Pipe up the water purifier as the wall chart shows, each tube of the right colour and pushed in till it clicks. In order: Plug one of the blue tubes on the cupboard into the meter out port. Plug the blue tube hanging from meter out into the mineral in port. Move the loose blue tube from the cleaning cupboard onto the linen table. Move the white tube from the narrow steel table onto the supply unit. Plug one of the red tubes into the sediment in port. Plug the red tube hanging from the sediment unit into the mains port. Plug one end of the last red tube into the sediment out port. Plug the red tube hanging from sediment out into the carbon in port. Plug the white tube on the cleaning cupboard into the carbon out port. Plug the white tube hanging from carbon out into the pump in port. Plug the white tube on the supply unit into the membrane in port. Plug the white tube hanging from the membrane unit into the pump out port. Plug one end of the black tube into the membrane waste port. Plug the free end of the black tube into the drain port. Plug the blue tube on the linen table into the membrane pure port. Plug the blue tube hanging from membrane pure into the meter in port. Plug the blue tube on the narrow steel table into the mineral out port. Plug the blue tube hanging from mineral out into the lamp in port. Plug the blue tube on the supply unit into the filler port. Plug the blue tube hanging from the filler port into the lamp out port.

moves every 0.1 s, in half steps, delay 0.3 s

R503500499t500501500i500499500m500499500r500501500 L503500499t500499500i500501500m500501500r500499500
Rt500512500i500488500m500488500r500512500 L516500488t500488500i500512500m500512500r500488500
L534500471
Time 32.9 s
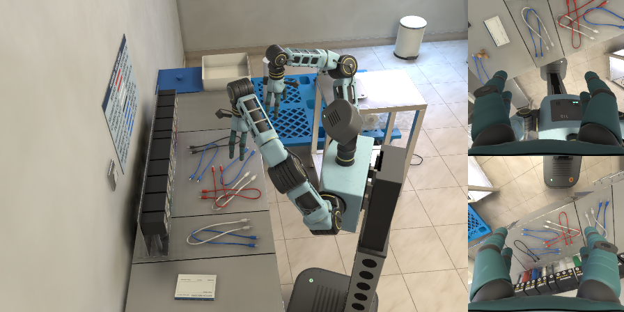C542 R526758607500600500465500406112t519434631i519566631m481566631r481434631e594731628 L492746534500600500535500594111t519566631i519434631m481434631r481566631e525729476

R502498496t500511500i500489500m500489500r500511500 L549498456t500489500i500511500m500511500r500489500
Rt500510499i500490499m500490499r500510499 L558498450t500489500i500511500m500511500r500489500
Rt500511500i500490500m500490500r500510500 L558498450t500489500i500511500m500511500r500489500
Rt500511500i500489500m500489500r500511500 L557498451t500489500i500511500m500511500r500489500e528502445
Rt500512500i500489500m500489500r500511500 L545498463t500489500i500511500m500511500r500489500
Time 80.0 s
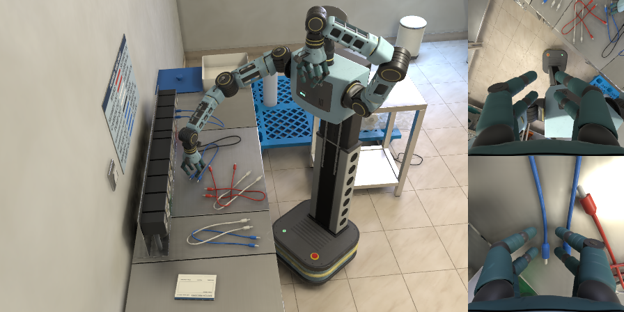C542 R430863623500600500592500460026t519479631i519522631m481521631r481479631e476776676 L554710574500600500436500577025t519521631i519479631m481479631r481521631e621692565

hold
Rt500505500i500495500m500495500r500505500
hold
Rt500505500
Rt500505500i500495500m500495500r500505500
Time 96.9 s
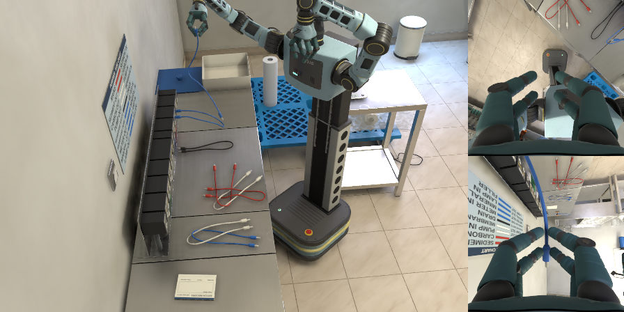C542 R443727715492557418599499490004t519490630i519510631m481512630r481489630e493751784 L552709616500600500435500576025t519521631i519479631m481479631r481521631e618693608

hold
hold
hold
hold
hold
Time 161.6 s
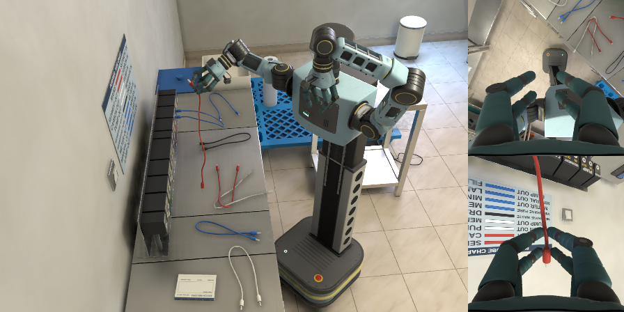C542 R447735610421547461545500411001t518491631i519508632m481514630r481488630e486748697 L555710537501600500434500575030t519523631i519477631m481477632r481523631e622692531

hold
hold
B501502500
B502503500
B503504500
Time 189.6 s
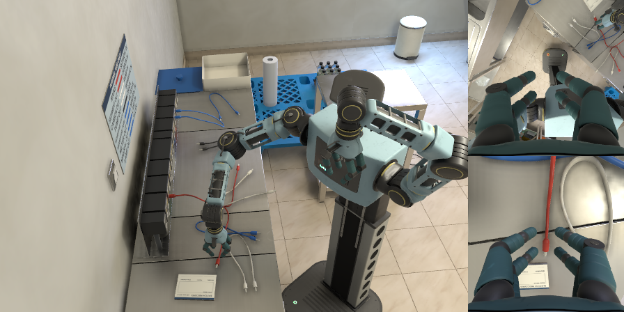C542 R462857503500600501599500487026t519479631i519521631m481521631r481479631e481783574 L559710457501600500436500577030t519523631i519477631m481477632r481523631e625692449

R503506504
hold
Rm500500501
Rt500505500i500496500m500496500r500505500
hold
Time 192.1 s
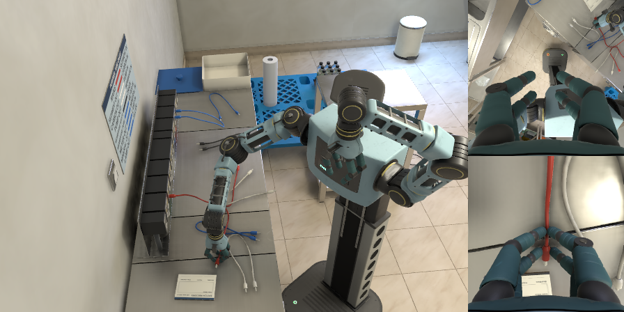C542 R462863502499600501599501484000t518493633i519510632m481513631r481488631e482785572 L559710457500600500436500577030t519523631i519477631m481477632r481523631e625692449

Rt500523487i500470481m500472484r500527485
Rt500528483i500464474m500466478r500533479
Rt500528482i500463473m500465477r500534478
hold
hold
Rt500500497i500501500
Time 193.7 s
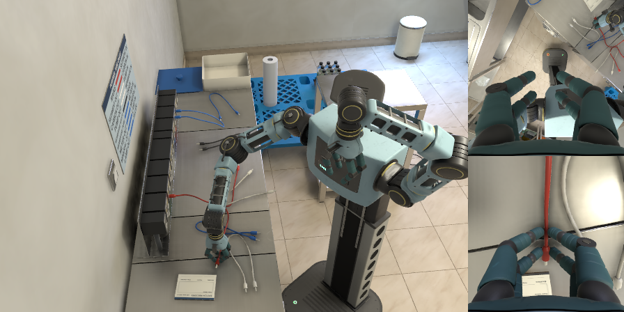C542 R462863502499600500599501484004t518490631i519510630m481512630r481488630e482785573 L559710457500600500436500577030t519523631i519477631m481477632r481523631e625692449

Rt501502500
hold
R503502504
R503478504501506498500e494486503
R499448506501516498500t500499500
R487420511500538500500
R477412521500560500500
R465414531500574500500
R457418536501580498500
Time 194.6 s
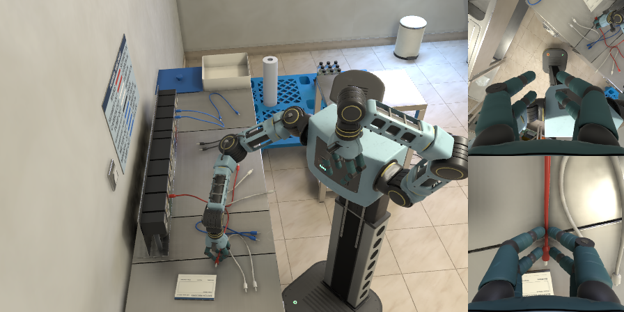C542 R462860503500600500598500480003t519491631i519510632m481511630r481488630e481783574 L558710457501600500436500577030t519523631i519477631m481477632r481523631e625692449

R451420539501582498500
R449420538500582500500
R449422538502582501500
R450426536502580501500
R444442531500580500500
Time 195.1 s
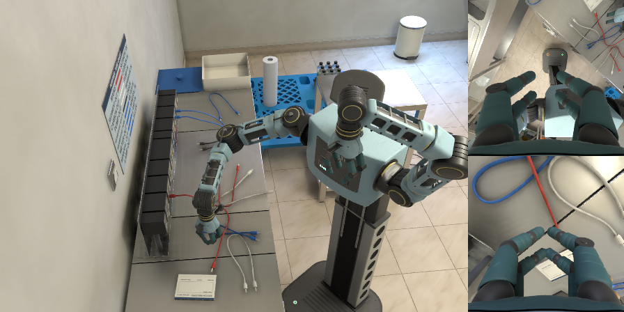C542 R454841509500600500574500433003t519490631i519510631m481505628r481495628e479777581 L559710457501600500436500577030t519523631i519477631m481477632r481523631e625692449

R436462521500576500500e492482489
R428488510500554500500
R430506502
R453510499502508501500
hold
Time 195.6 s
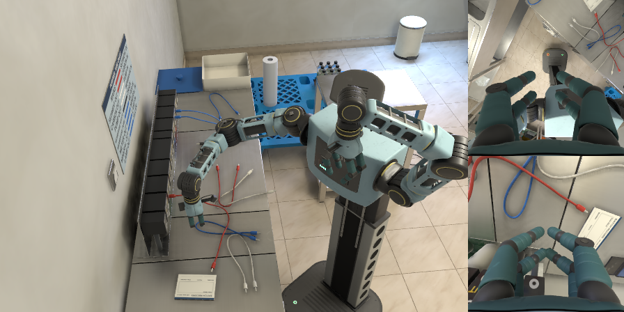C542 R441827516500600500520500402003t519490631i519510631m481505628r481495628e478772584 L559710458500600500436500577030t519523631i519477631m481477632r481523631e625692449

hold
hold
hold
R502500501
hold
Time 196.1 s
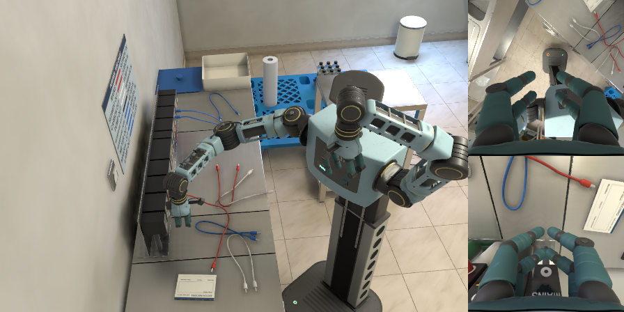C542 R431828517500600501507501400003t519490631i519510631m481505628r481495628e477771578 L558710457501600500436500577030t519523631i519477631m481477632r481523631e625692449

R503488499500490500500t500489500i500511500m500511503r500488503
R506466497499474502500m500518503r500483503
R521456487499456502500m500518503r500483503
R546462471500438500500m500513502
R563490460500426500500m500505501r500495501
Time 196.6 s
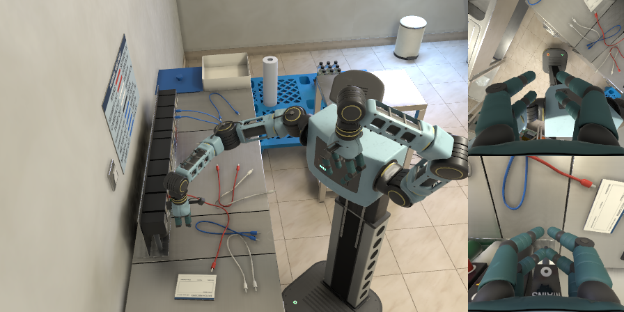C542 R431828517500600501509501400006t519488632i519511632m481505628r481494628e477771578 L558710457501600500436500577030t519523631i519477631m481477632r481523631e625692449

R571528455500422500500
R568560455500420500500
R564580458501420498500
R563588460499420497500m500499500r500501500
R561592460498420499500
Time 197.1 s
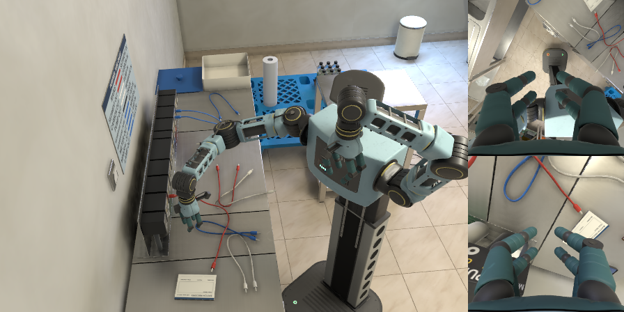C542 R441823510499600500553501415025t519479632i519521632m481522631r481478631e477771578 L559710458501600500436500577030t519523631i519477631m481477632r481523631e625692449

R556586465498430499500e510526474
R549574470500446500500
R535552478499466502500
R520526488
hold
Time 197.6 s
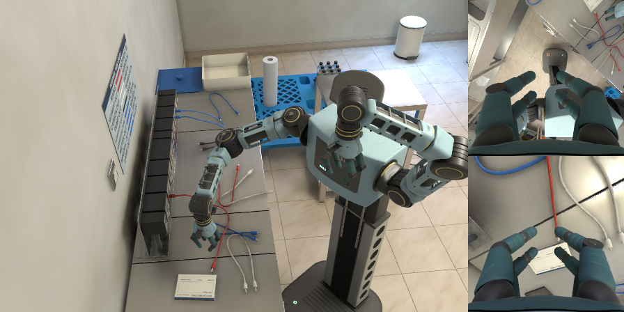C542 R454843501500600500593500462025t519479631i519521632m481521631r481478631e479778572 L559710457501600500436500577030t519523631i519477631m481477632r481523631e625692449

hold
hold
R502500501
R504510502
R505528503
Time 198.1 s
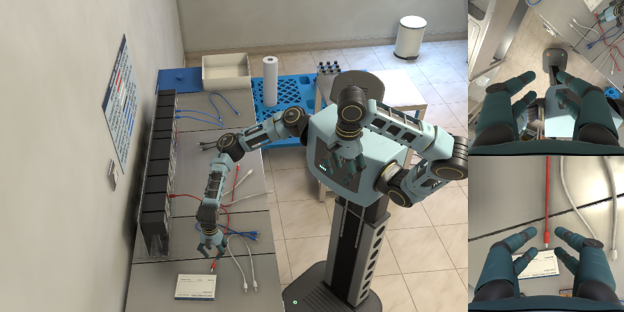C542 R458850498499600500597501476025t519479631i519521632m481521631r481479631e480780570 L559710457501600500436500577030t519523631i519477631m481477632r481523631e625692449

R505542503501500498500
R505550503
R504552502
R503554504
R502542501497502501500
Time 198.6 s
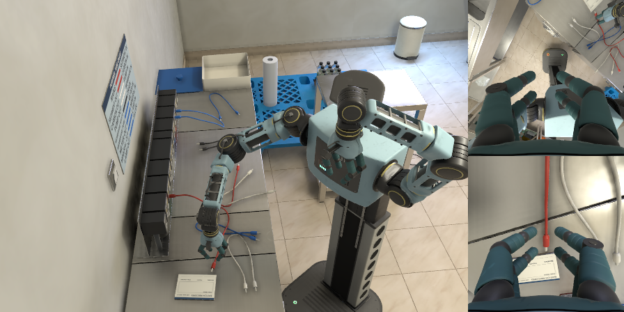C542 R458854498500600500597500476025t519479631i519521632m481521631r481479631e481782569 L559710457501600500436500577030t519523631i519477631m481477632r481523631e625692449

R504524502
hold
R502508501500500500500i500501500
hold
hold
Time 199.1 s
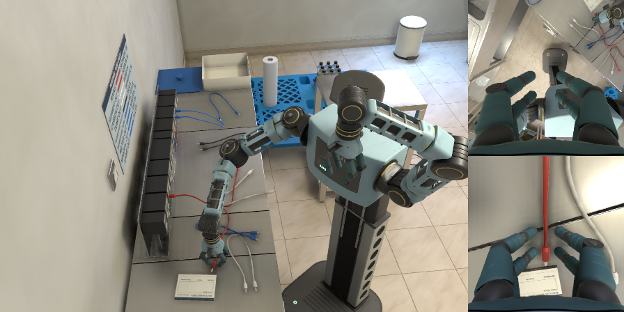C542 R459863498500600500597500475025t519479631i519520631m481521631r481479631e483785567 L559710457500600500436500577030t519523631i519477631m481477632r481523631e625692449

Rt499500500
Rm500491500r500510499
Rm500489498r500511498
Rr500510498
Rm500494499
Rm500495499
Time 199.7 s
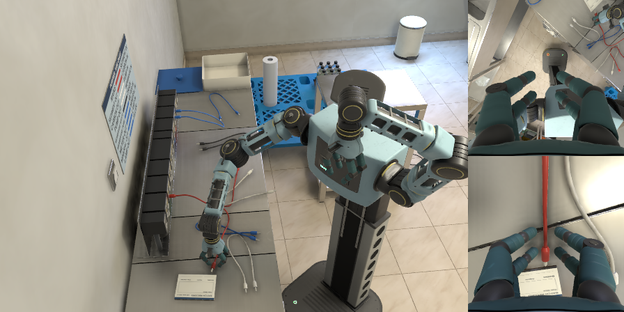C542 R459864498500600500597500475025t518479631i519520631m481521631r481480631e483785567 L559710457500600500436500577030t519523631i519477631m481477632r481523631e624692449

hold
Rt500499500
hold
Ri500499500
hold
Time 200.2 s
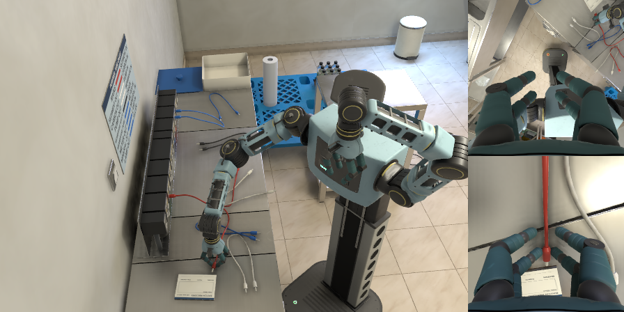C542 R459864498500600500597500475025t518479631i519521631m481514631r481487630e483785567 L559710457500600500436500577030t519523631i519477631m481477632r481523631e624692449

hold
Rt500504500i500496500m500501500r500498501
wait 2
Rt500504500i500496500
Rt500503500i500496500m500501500
Rt500504500
Ri500496500
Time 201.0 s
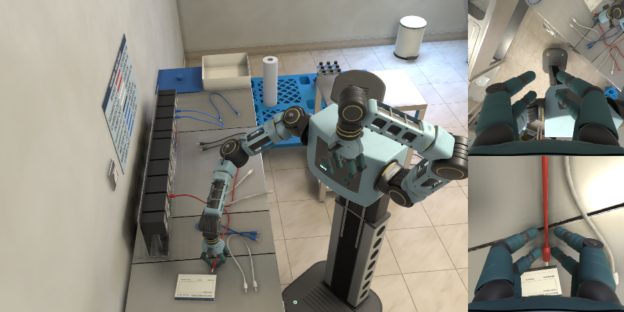C542 R459864498500600500597500475021t518482630i519519631m481515631r481485631e483785567 L559710457500600500436500577030t519523631i519477631m481477632r481523631e624692449

Rt500504500i500495500
hold
Rt500504500i500501500m500501500
Ri500501500
Rt500504500
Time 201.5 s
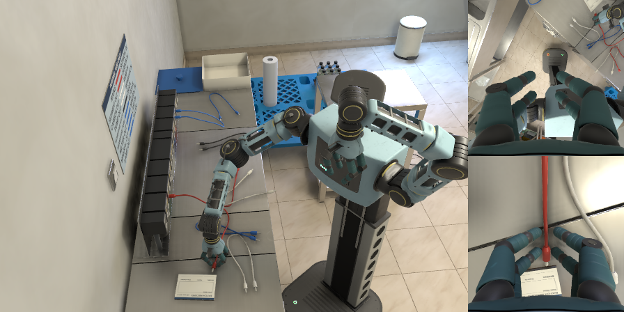C542 R459864498501600500597499475016t518486630i519518631m481516631r481485631e483785567 L559710457500600500436500577030t519523631i519477631m481477632r481523631e624692449

hold
Rt500503500
Rt500503500m500501500
Rt500503500
Rt500503501
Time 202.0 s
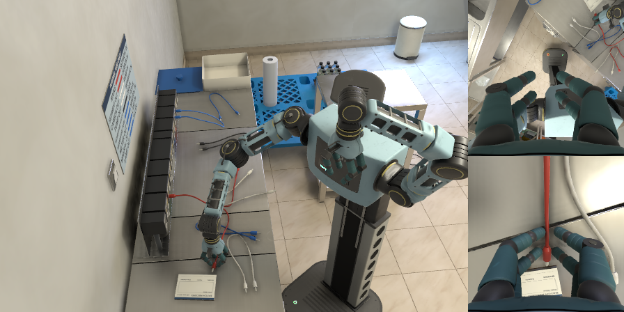C542 R459864498501600500597499475011t518492630i519519631m481517631r481486630e483785567 L559710457500600500436500577030t519523631i519477631m481477632r481523631e624692449

Rt500504501
hold
Rt500505500
Rt500504498i500492498m500493498r500507498
Rt500508495i500484495m500485495r500515494
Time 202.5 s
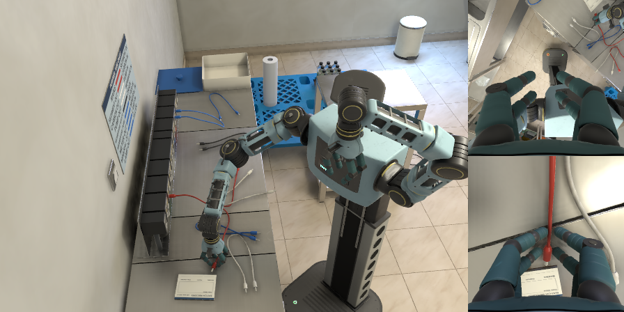C542 R458864498500600500597500475007t518496631i519520631m481518631r481485631e483785567 L559710457500600500436500577030t519523631i519477631m481477632r481523631e624692449

Rt500511493i500479492m500480492r500521491
Rr500518492
Rt500511494
hold
R501506503
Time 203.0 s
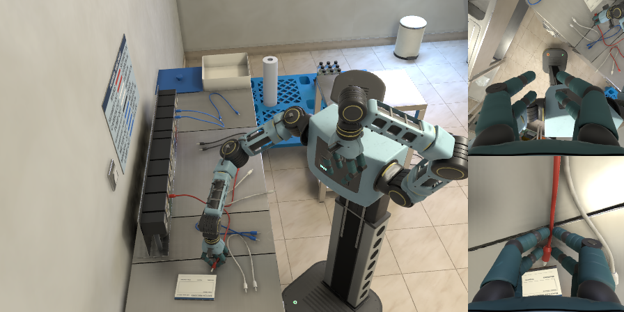C542 R459864498500600500597500475002t518498630i519517630m481515630r481489630e483785567 L559710457500600500436500577030t519523631i519477631m481477632r481523631e625692449

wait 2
R500474504500506500500
R495442509500516500500
R483410523500540500500
R472400537503564499500
R462398552503580499500
R453398561504584497500
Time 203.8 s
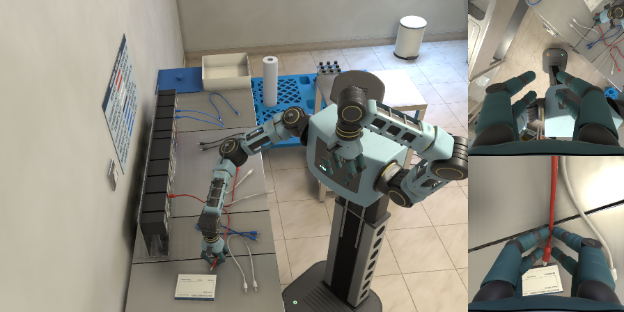C542 R458860498501600500596499472002t518498630i519516630m481515630r481489630e482784569 L558710457501600500436500577030t519523631i519477631m481477632r481523631e625692449

R448400565502586496500e488458546
R446404564502586496500e489458540
R438420555502586496500e492466523
R430442544502582496500e492476502
R423474524502558496500
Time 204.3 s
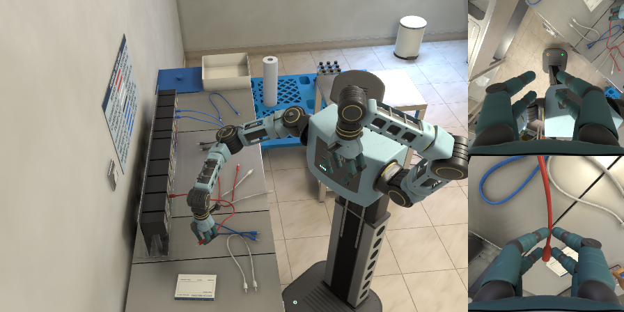C542 R450838509501600500566499425002t518498630i519516630m481515630r481489630e479776580 L559710457500600500436500577030t519523631i519477631m481477632r481523631e625692449

R424498509503530499500
R450506500
R478504499
hold
R504498502499500502500
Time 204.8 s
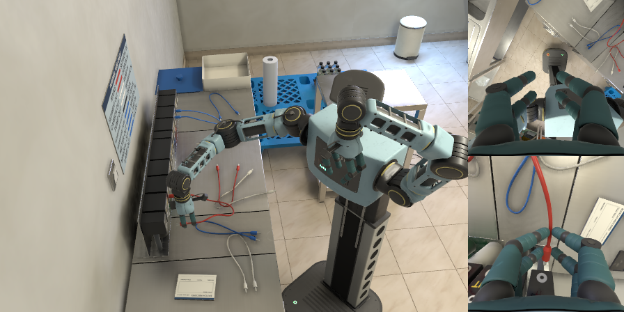C542 R434827518505600500519499402002t518498630i519516630m481515630r481489630e477771579 L559710458500600500436500577030t519523631i519477631m481477632r481523631e625692449

hold
hold
hold
hold
hold
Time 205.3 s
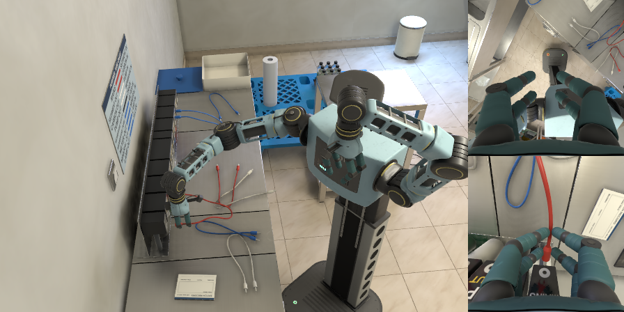C542 R431828518504600500518499402002t518498630i519516630m481515630r481489630e477771578 L559710458500600500436500577030t519523631i519477631m481477632r481523631e625692449

hold
R500498500
R489498499501498503500t500517490i500473487m500473487r500525486
R478498495500498504500t500521486i500467481m500467481r500532480
R475498495500498504500i500466480m500466480r500532479
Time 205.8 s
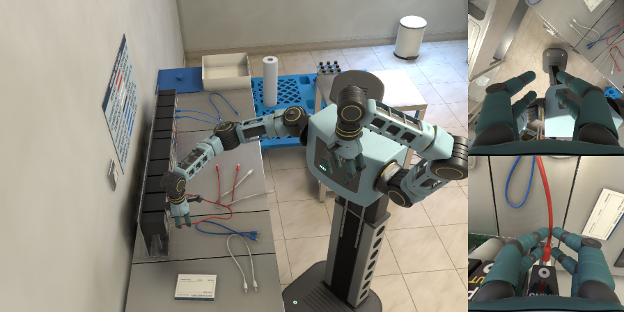C542 R431828518504600500518499402002t518498630i519516630m481515630r481489630e477771578 L559710457501600500436500577030t519523631i519477631m481477632r481523631e625692449

R477498496t500522485
R482498499501502503500m500467479
R482496499
R483498498499504502500
R479500497499504502500
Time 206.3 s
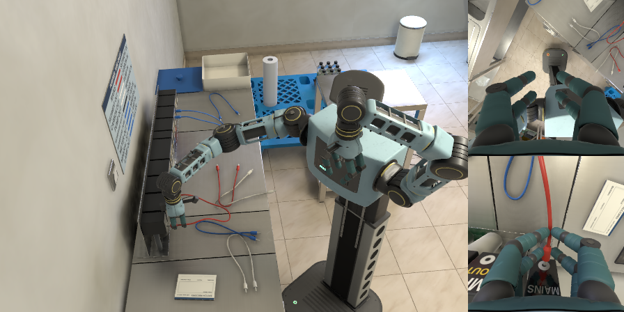C542 R426828517502600500519500402001t518498630i519515630m481514630r481490630e477771574 L558710457501600500436500577030t519523631i519477631m481477632r481523631e625692449

R477500496
R476500498
R480500498
hold
R491500500
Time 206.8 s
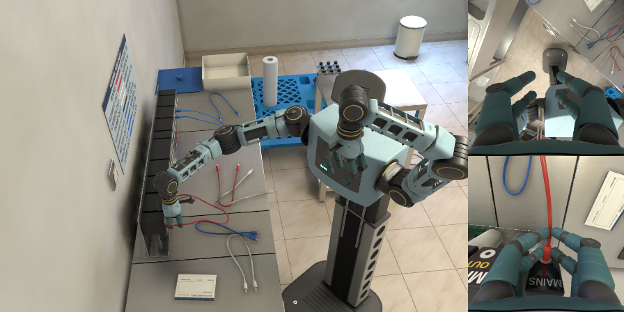C542 R422828517501600500517500401001t518498630i519515630m481514630r481490630e476770570 L559710457500600500436500577030t519523631i519477631m481477632r481523631e625692449

R498500499
R500500500
hold
hold
hold
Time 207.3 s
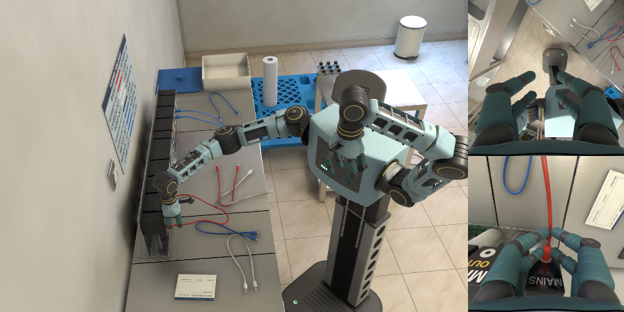C542 R422828517501600500517500401001t518498630i519515630m481514630r481490630e476770569 L559710457500600500436500577030t519523631i519477631m481477632r481523631e624692449

Ri500467480m500468480
Rt500513491i500475487m500475487r500523487
Rt500495499i500492497m500493497r500505497
Rt500483501i500504501m500506501r500491501
Rt500481501i500507501m500508501r500489501
Rt500484501m500509501r500489501
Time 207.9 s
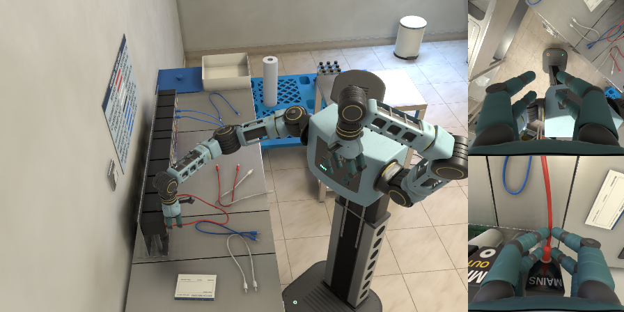C542 R422828517501600500517500401001t518498630i519515630m481514630r481490630e476770570 L559710457500600500436500577030t519523631i519477631m481477632r481523631e624692449

Rt500494500m500505501r500491501
hold
Ri500501500m500499500r500495500
Rm500499500r500497500
R501500503
